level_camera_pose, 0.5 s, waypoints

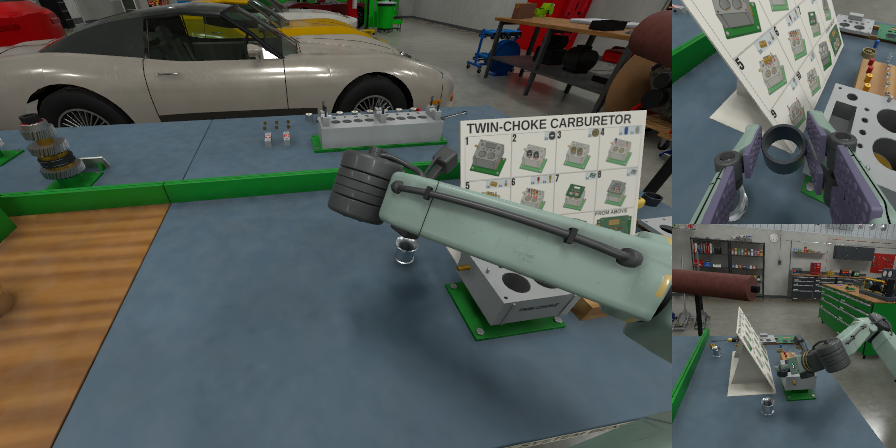R 203 307 394, 70 54 47, 56 0 -83, 39. Base. Head -15 39. Camera 1326, 0 63 77, 100 0 0
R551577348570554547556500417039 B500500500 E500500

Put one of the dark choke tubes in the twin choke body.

R575575331576554536542500409033
